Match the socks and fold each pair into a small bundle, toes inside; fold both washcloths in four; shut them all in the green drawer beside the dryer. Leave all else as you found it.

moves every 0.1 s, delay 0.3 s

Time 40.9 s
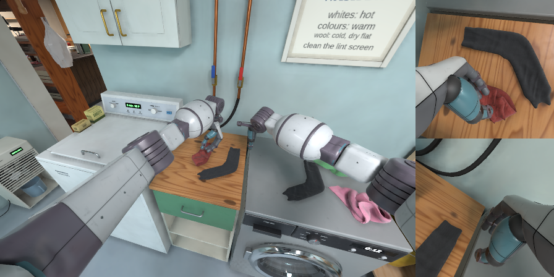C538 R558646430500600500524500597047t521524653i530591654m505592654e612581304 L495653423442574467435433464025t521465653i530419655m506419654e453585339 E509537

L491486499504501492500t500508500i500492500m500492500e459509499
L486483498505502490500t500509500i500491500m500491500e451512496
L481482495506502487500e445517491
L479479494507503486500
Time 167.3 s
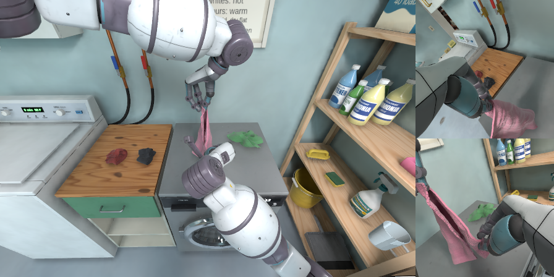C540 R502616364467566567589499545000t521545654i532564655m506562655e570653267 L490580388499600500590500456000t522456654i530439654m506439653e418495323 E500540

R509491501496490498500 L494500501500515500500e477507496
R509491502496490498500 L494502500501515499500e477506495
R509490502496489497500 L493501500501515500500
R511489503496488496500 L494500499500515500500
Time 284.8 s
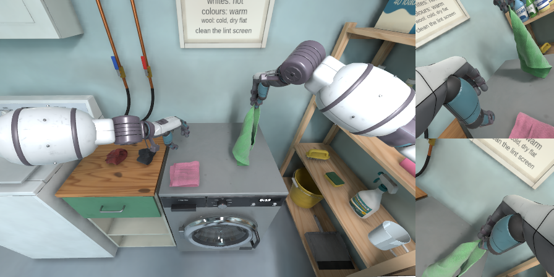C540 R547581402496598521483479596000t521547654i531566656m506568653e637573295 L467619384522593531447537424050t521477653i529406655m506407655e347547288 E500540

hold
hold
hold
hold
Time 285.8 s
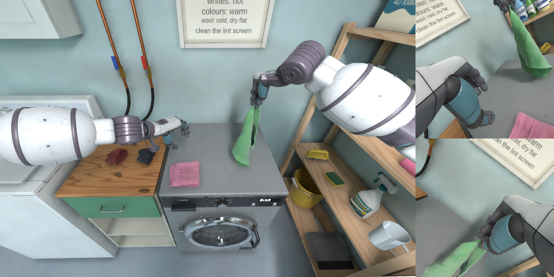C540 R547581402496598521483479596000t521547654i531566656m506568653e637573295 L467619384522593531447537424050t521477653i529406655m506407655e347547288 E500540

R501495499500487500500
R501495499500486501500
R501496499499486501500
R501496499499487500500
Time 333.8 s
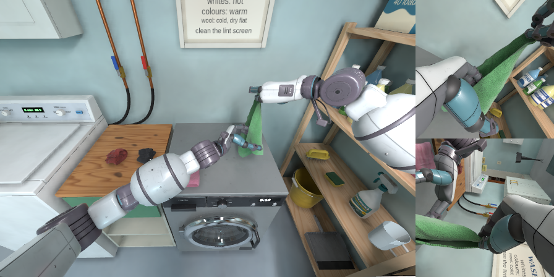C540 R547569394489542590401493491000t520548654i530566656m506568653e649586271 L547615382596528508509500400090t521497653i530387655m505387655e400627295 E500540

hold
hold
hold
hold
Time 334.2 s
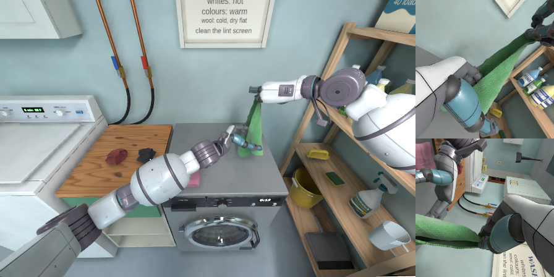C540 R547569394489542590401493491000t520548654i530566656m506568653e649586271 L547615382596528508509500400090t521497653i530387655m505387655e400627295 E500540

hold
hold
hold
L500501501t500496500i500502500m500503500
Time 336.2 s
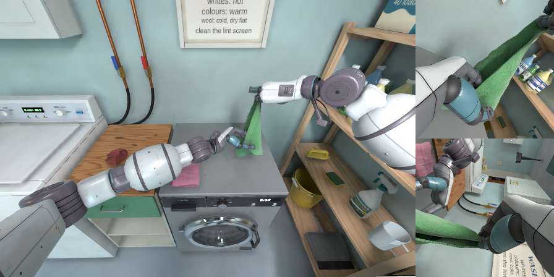C540 R547569394489542590401493491000t520548654i530566656m506568653e649586271 L545622384595531491491500400030t522468653i530418655m506418655e392610305 E500540

L499500502500505501500
L500499503500505501500
L499499503500504502500
L500500503500503501500
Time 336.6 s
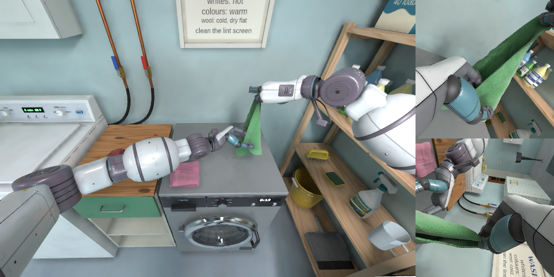C540 R547569394489542590401493491000t520548654i530566656m506568653e649586271 L545623384594532485484500401027t521466653i530418655m506418654e390600310 E500540

L500500502500503501500
L500500502
L500499503
hold
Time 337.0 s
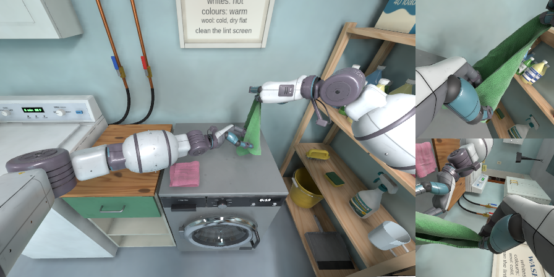C540 R547569394489542590401493491000t520548654i530566656m506568653e649586271 L544623385592533481479500402028t521466653i530418655m506418654e390589316 E500540

hold
hold
hold
hold
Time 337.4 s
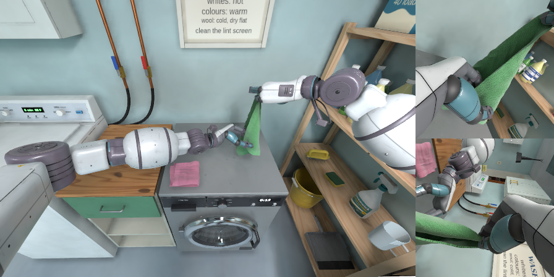C540 R547569394489542590401493491000t520548654i530566656m506568653e649586271 L544623386592534479478500402028t521466653i530418655m506418654e390585318 E500540

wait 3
L498501500
L497502501
L496503502
L496503502
L496503502
L496503502
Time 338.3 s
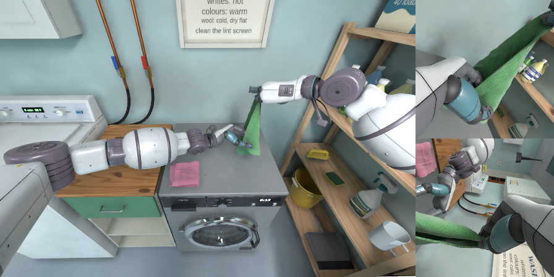C540 R547569394489542590401493491000t520548654i530566656m506568653e649586271 L544624386592534479478500402028t521466653i530418655m506418654e390584318 E500540

hold
hold
hold
hold
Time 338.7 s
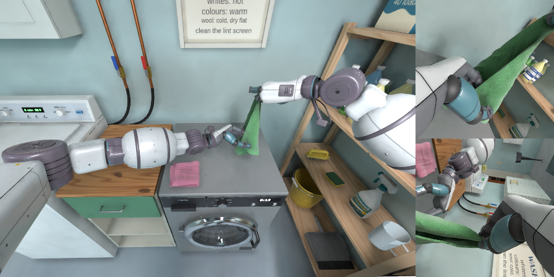C540 R547569394489542590401493491000t520548654i530566656m506568653e649586271 L542625387592534479478500402028t521466653i530418655m506418654e389583318 E500540

Lt500496500i500504500m500503500
L500500501t500495500i500506500m500505500
L500500502t500495500
L500500502t500495500i500506500m500505500
L501500502t500496500i500506500m500505500
L501500502t500496500i500506500m500505500
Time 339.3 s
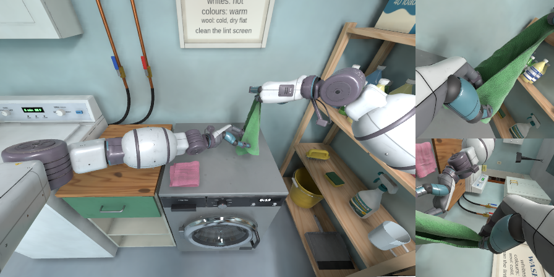C540 R547569394489542590401493491000t520548654i530566656m506568653e649586271 L542625387592534479478500402020t522463653i530422655m506421654e389583318 E500540

L501499502t500496500i500506500m500505500
L500499502t500496500i500506500m500505500
Lt500495500i500506500m500505500
L500500500500501500500t500495500i500507499m500505500
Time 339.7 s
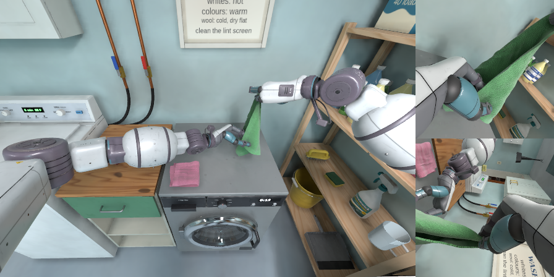C540 R547569394489542590401493491000t520548654i530566656m506568653e649586271 L542625388592534479478500402009t522458653i530429655m506427654e390582319 E500540

Lt499495500i500507499m500505500
Lt499493500m500505500
Lt500498499i500503499m500505500
Lt500490497i500508497m500502499
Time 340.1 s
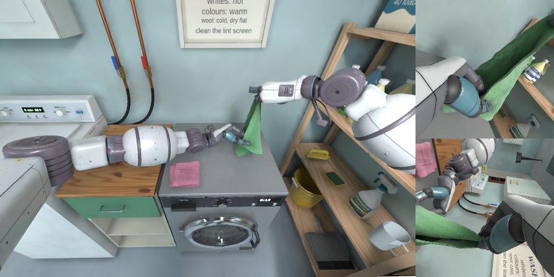C540 R547569394489542590401493491000t520548654i530566656m506568653e649586271 L542625389592534479477500403001t522455654i530434656m506433655e390581319 E500540

L500500500t502480493i499515494m501505497
Lt503470489i499521492m501508496
Lt503467487i498523490m501509495
Lm500508496
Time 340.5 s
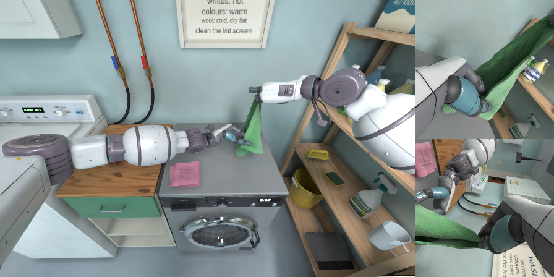C540 R547569394489542590401493491000t520548654i530566656m506568653e649586271 L542625388592534479477500403000t521455654i530434656m506437654e391580320 E500540

Li492518492
Li495520491
Li496521491
hold
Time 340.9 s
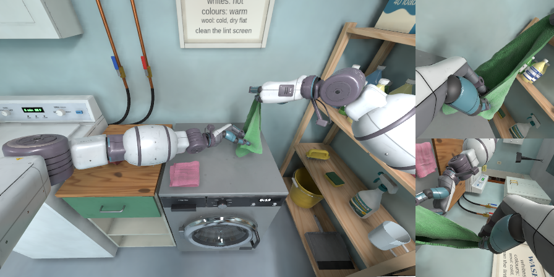C540 R547569394489542590401493491000t520548654i530566656m506568653e649586271 L542625388592534479477500403000t520451654i533436655m506438654e391580320 E500540

Rt502519493i500484494m500499499 Lt506471488i499523490
hold
Rt502517494i499486495
hold
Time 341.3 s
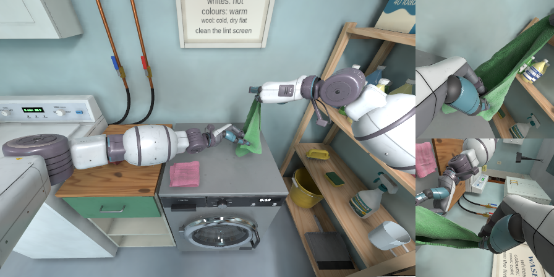C540 R547569394489542590401493491000t521548654i530566656m506568653e649586271 L542625388592534479477500403000t519451654i530436655m505437654e391580320 E500540

Rm500500501 Li497522491
hold
hold
hold
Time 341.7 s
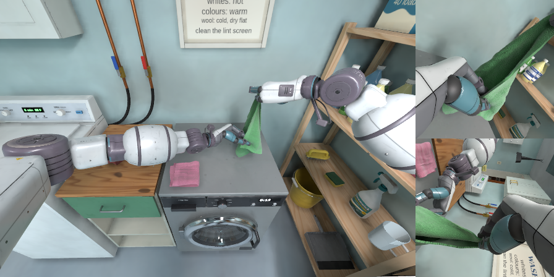C540 R547569394489542590401493491000t520547654i530564655m506567652e649586271 L542625388592534479477500403000t520451654i531436655m505437654e391580320 E500540

hold
hold
hold
hold
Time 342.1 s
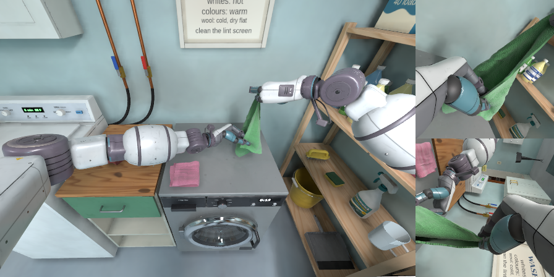C540 R547569394489542590401493491000t520547654i530564655m506567653e649586271 L542625388592534479477500403000t520451654i531436655m505437654e391580320 E500540

hold
hold
hold
hold
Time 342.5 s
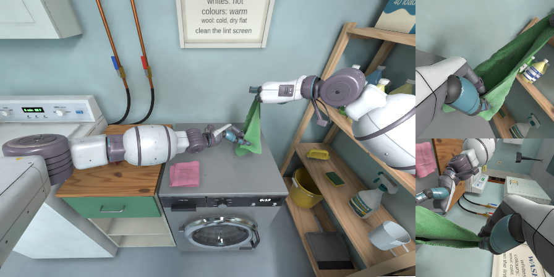C540 R547569394489542590401493491000t520547654i530564655m506567653e649586271 L542625388592534479477500403000t520451654i531436655m505437654e391580320 E500540

hold
hold
R502499501499502500500 L499499501500500501500
R504499502497503500500 L498497502501500503500
R507498502496505500500t503518494 L498494503501499505500
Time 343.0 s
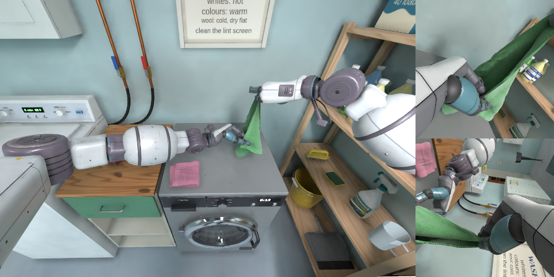C540 R547569394489542590401493491000t520547654i530565655m506567653e649586271 L542625388592534479477500403000t520451654i531436655m505437654e391580320 E500540

R509498503495507500500t503521493i499485494m500499499 L497494502502499506500
R511499503493509499500t503517495i499487496m500500499 L497493503502500507500
R511498504492509500500 L496491504502500508500
R511498504492509500500t503518494i499487495 L497489505502500508500
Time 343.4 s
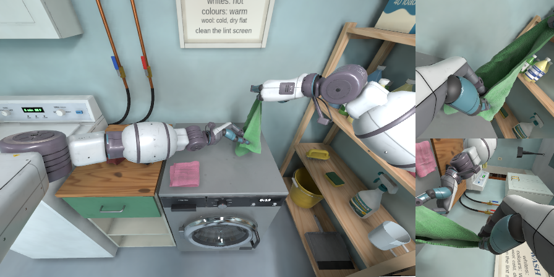C541 R549569394494546589400492497000t520547654i530565655m506567653e649585272 L542624389590538480478500402000t520451654i531436655m505437654e390577320 E500540

R511499505492510500500t503516495 L497491504501500508500
R511499505492510500500m500499500 L497490504502500508500e503468508
R511497505493510500500t502517494 L497489505502499509500e504468507
R511500504493510500500t502515495 L497491504502499509500e505470506
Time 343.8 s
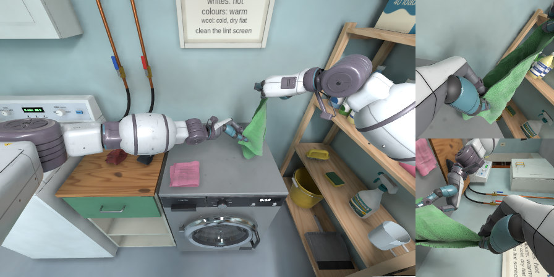C540 R554569396504555583401493510000t520549654i531566656m506568653e648583274 L540621391586548481478500402000t520451654i531436655m505437654e390569322 E500540

R511498504493510501500t502517494 L498490504501500508500e506470506
R511500504492509502500t502515495 L498490504501500508500e507469505
R511501505492509502500 L498491505502500508500e508470505
R511500506493510502500 L498489505502500509500e508469504
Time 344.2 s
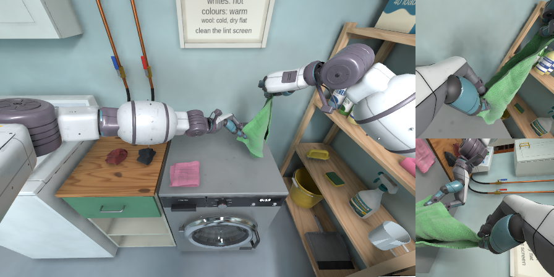C540 R559568397515563576403494524000t520549654i532566656m506568653e647582278 L538617393580558483479500402000t520451654i531436655m505437654e391558325 E500540

R510502505493510502500 L498490504502500509500e509470504
R509501504493510502500 L499490504502499509500e510471504
R510500505493510502500 L499489505502499508500e511470503
R511502505493510502500 L499490504501500508500e512472503
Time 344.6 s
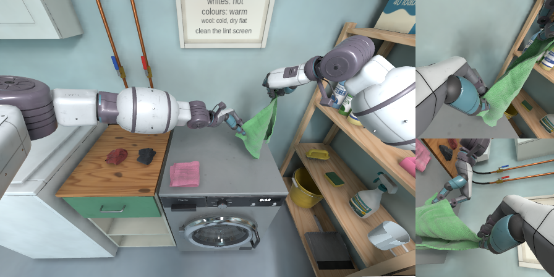C540 R564570399522571566407494537000t520549654i532566656m506568653e645580281 L537614395573567484479500402000t519451654i531436655m505437654e394547327 E500540

R511502505493509503500i498486495 L499490504501500509500e512472502
R510502505493509504500 L500491504502500509500e513474502
R510502505493509504500 L500491505502500508500
R510503504494510504500 L500490505502500508500
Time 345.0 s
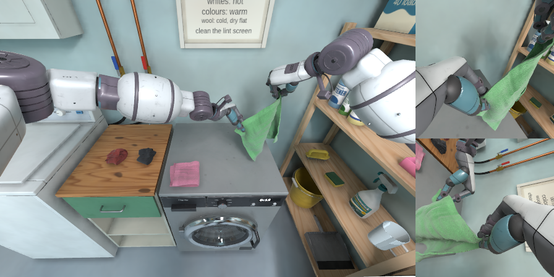C540 R569570400528578556414495550000t520549654i532566656m506568653e643579284 L536610397565575486480500402000t519451654i531436655m505437654e398536328 E500540

R510504504494510503500 L499491505501499509500
R510504505494510504500 L500490504502499509500
R510503505494510504500 L500490504502500508500
R510504505494510504500 L500492504501500508500e514479500
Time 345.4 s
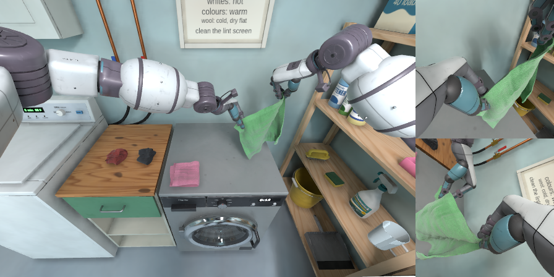C540 R573572402529585544421495561000t520549654i531566656m506568653e642578287 L536607399556582489480500402000t519451654i531436655m505437654e402526328 E500540

R509504505494509504500 L501491505501499508500e517478500
R509505505495509505500 L502491504502499509500
R510504505496510505500 L501490505502500509500
R510506504495510506500 L501491504501500508500
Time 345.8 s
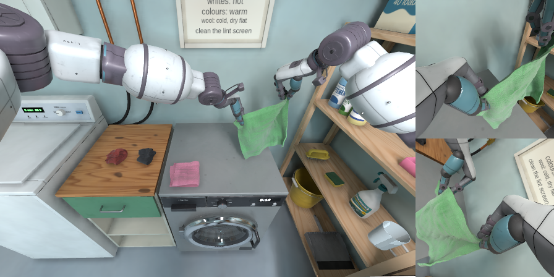C540 R577573403530590533431497572000t520549654i531566656m506568653e640578289 L535603400547588491480500402000t519451654i531436655m505437654e408518328 E500540

R510506504495510506500 L501491504501500508500
R510505505495510506500 L501491504502500508500
R509506505496509505500 L501491504502500508500
R510506504496509505500 L501491505502499508500
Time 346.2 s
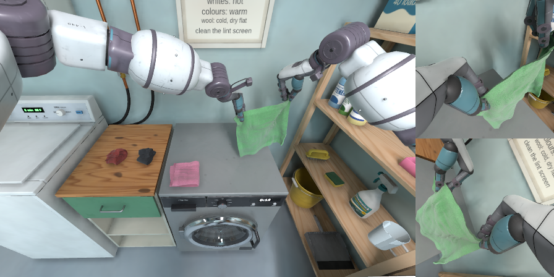C540 R581576405526594522441497581000t520549654i531566656m506568653e639578291 L535600403537593493481500402000t519451654i531436655m505437654e414511328 E500540

R509507504496510505500 L502492504501499509500e519486499
R509507504496510506500e500500500 L502492505501499509500e519485498
R509507504497510507500e501500498 L502491505502500508500
R510507504497510507500 L502492505502500508500e515493500
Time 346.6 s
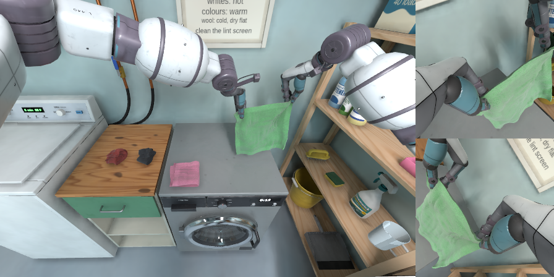C540 R584578406521597513452498588000t519549654i531566656m506568653e638579291 L535597404526596495481500402000t519451654i531436655m505437654e419506328 E500540

R509508504497509507500 L502491504502500508500e513497501
R508509504497509506500 L502492505501499508500e512501502
R509507504498510506500 L502491506501499508500e512501502
R508507503498509506500t504518494i498484494 L503492504501500508500e511502502
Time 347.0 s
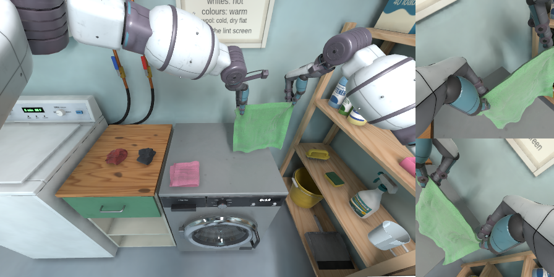C540 R587581407512599506465498594000t519549654i531566656m506568653e638579291 L536594406515599497482500402000t519451654i531436655m505437654e426501327 E500540

R508509502498508505500t504521493i498482493m501498499 L502495503501500507500e509504503
R507505503499506504500t504523491i497481492m501497498 L502493503502500505500e506503502
R505504502499505503500t504526490i497479491m500496498 L500495503501500504500e503505502
R503502501t505528489i497477491m500495498 Le501505502
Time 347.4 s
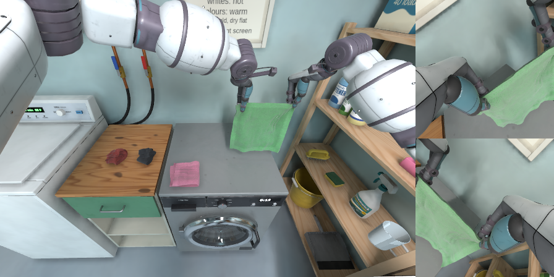C540 R590585408504600501477499597000t519549654i531566656m506568653e638581290 L536591408505600499482499402000t519451653i531436655m505437654e431502328 E500540

Rt506528488i499476490m500494498 L498499501
hold
hold
hold
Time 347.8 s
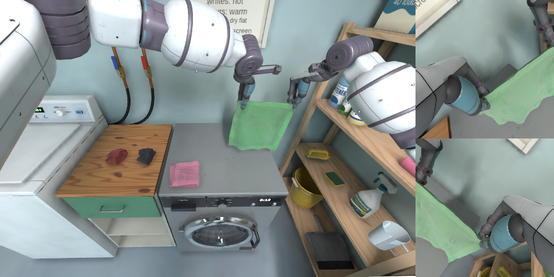C540 R591586409500600500483500599000t519550653i531566656m506568653e638582290 L537589409500600500482500402000t519451653i531436655m505437655e433504329 E500540

hold
hold
hold
hold
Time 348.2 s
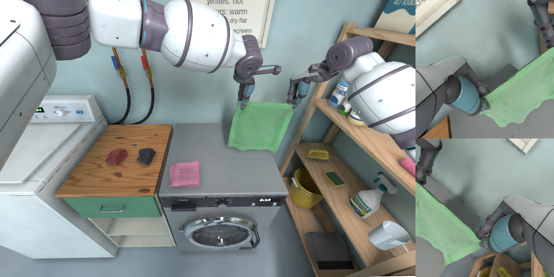C540 R591586409500600500483500599000t520551653i535564656m506568653e638582290 L537589409500600500482500402000t519451653i531436655m505437655e433504329 E500540

hold
hold
hold
hold
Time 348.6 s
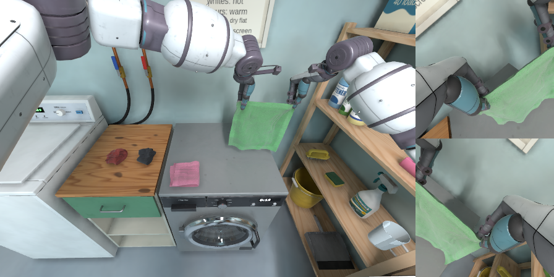C540 R591586409500600500483500599000t520551653i535564656m506568653e638582290 L537589409500600500482500402000t519451653i531436655m505437655e433504329 E500540

hold
hold
hold
hold
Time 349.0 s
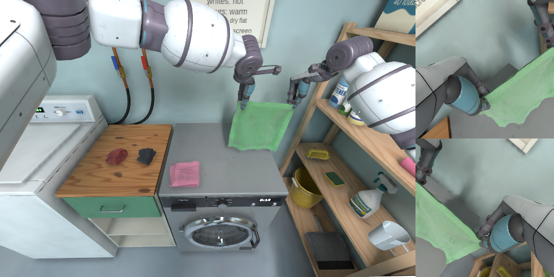C540 R591586409500600500483500599000t520551653i535564656m506568653e638582290 L537589409500600500482500402000t519451653i531436655m505437655e433504329 E500540

hold
hold
hold
hold
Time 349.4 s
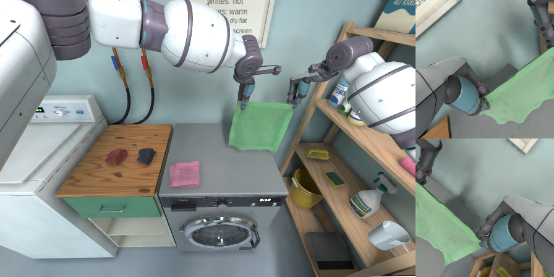C540 R591586409500600500483500599000t520551653i535564656m506568653e638582290 L537589409500600500482500402000t519451653i531436655m505437655e433504329 E500540

hold
hold
hold
hold
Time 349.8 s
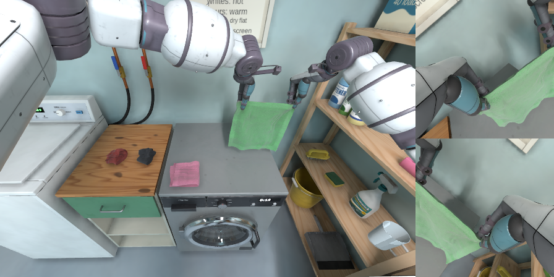C540 R591586409500600500483500599000t520551653i535564656m506568653e638582290 L537589409500600500482500402000t519451653i531436655m505437655e433504329 E500540

hold
hold
hold
hold
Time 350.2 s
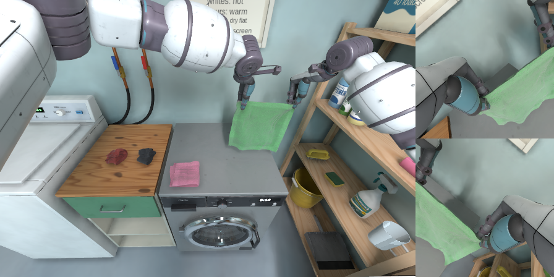C540 R591586409500600500483500599000t520551653i535564656m506568653e638582290 L537589409500600500482500402000t519451653i531436655m505437655e433504329 E500540

hold
hold
hold
R502502500 L500503500
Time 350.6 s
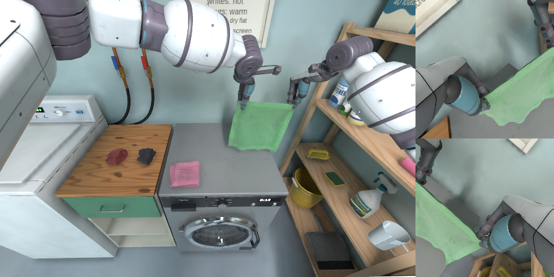C540 R591586409500600500483500599000t520551653i535564656m506568653e638582290 L537589409500600500482500402000t519451653i531436655m505437655e433504329 E500540

R503505500 L502508500
R504509500 L503514500
R504512500 L504517501
R503514499 L502519500
R502516496 L501520497e503505502
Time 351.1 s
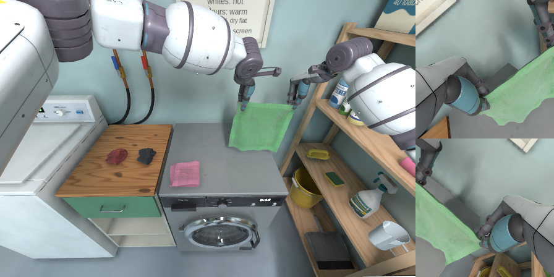C540 R592587409500600500483500599000t520551653i535564656m506568653e638583290 L537591409500600500482500402000t519451653i531436655m505437655e433505330 E500540

R501518492 L500520492e500505502
R501518487 L500518487e494511503
R501519483 L499519483e488520505
R500517482500500500500 L499516483e490516504
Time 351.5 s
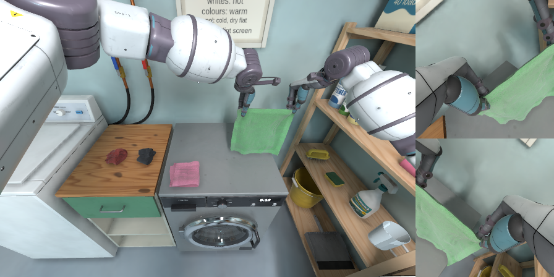C541 R592593408500600500483500599000t520551653i535564656m506568653e639585287 L538599408500600500482500402000t519451653i531436655m505437654e435508331 E500540

R500517482 L499517483
R501517482 L500517483
R501515482 L500515483
R501515482 L500514482
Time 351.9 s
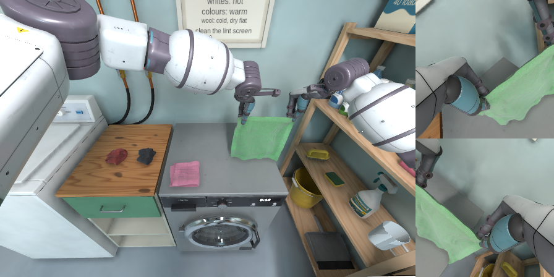C540 R592600402500600500483500599000t520551653i535564656m506568653e642587281 L538606402500600500482500402000t519451653i531436655m505437654e432513332 E500540

R501515481 L499515481e499502500
R500515481 L499515482e500501500
R501515481 L500514482
R501516480 L500516481
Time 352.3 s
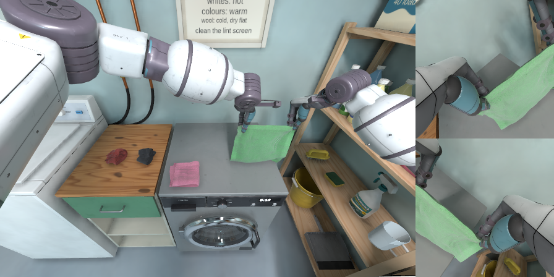C540 R592606395500600501483499599000t520551653i535564656m506568653e646589274 L538612395500600500482500402000t519451653i531436655m505437654e430516333 E500540

R501514481 L500515482
R501513482 L499514482e495513503
R500515481 L499515482e492522504
R500515480 L499515481e493521504
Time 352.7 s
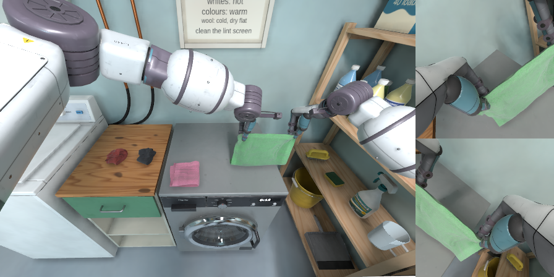C540 R593612388500600501483499599000t520551653i535564656m506568653e650590266 L538618388500600500482500402000t519451653i531436655m505437654e430517333 E500540

R500513481 L500513482
R501514480 L500514481
R501514480 L500514481
R501513480 L500513481
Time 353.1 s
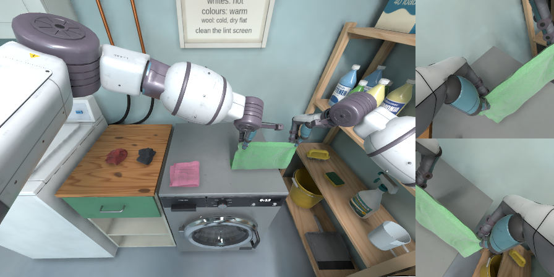C541 R593617380500600501483499599000t520551653i535564656m506568653e654589258 L538623380500600500482500402000t519451653i531436655m505437654e428523334 E500540

R500514480 L500513481e503504501
R501513480 L499513481
R501512480 L500512481
R501512479 L500512480
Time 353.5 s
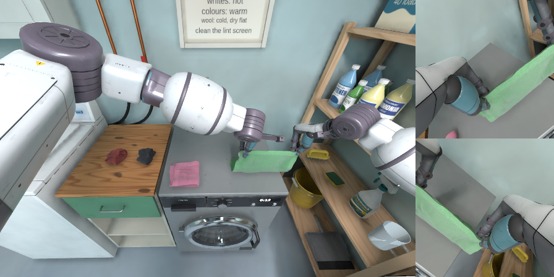C540 R592623373500600501483499599000t520551653i535564656m506568653e657587251 L538629372500600500482500402000t519451653i531436655m505437654e427527335 E500540

R500512479 L500512480
R500512479 L500512480
R500512479 L500512480e500515501
R501511479 L500511480e496522501
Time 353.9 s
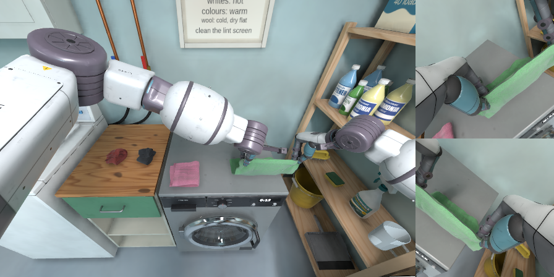C540 R592628365500600501483499599000t520551653i535564656m506568653e660583244 L538633365500600500482500402000t519451653i531436655m505437654e428529335 E500540

R501510481 L499510481e496521501
R500509482 L499510483
R500507486 L499507487
R501504489 L500505490
